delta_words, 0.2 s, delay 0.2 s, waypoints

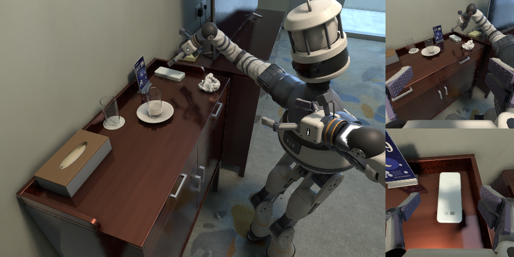R -80 609 1182, -64 70 31, 44 1 90, 100. L 238 467 594, -54 28 79, 83 6 55, 120. Camera 709, 0 66 75, 100 0 0

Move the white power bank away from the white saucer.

R left 7 down 9 away 4 tipaway 0 close 5
